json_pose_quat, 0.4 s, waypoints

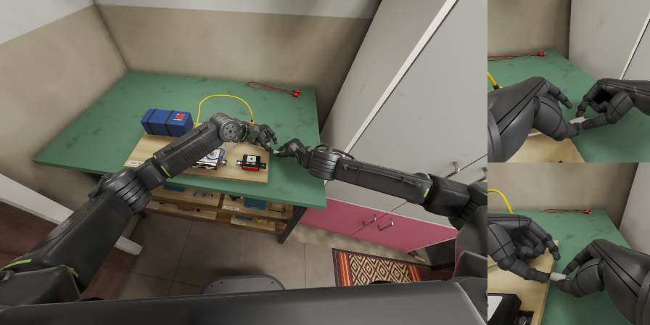R 534 -150 38, 30 61 -73, 90 -44 0, 3, tips 14 28 105, 14 49 106, 6 37 56, -8 35 50, -18 34 45. L 544 -126 61, -30 -61 -73, -90 44 0, 16, tips 12 -19 104, 13 -60 105, 5 -37 62, -8 -34 55, -18 -33 50. Base. Head -3 53. Camera 128 -5 533, 60 -3 -80, -5 -100 0
{"right": {"position": [0.534, -0.150, 0.038], "rotation": [0.193, -0.792, -0.490, -0.309], "gripper": 0.003, "thumb": [0.014, 0.028, 0.105], "index": [0.014, 0.049, 0.106], "middle": [0.006, 0.037, 0.056], "ring": [-0.008, 0.035, 0.050], "little": [-0.018, 0.034, 0.045]}, "left": {"position": [0.544, -0.126, 0.061], "rotation": [0.310, 0.492, -0.790, 0.193], "gripper": 0.016, "thumb": [0.012, -0.019, 0.104], "index": [0.013, -0.060, 0.105], "middle": [0.005, -0.037, 0.062], "ring": [-0.008, -0.034, 0.055], "little": [-0.018, -0.033, 0.050]}, "base": [0.000, 0.000, 0.000], "head": [-0.049, 0.928]}

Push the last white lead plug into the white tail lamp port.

{"right": {"gripper": 0.000, "thumb": [0.015, 0.033, 0.103], "index": [0.014, 0.044, 0.104]}, "left": {"position": [0.544, -0.128, 0.037], "rotation": [0.323, 0.478, -0.793, 0.196], "gripper": 0.009, "thumb": [0.013, -0.026, 0.104], "index": [0.013, -0.054, 0.105], "little": [-0.017, -0.032, 0.050]}, "head": [-0.046, 0.928]}
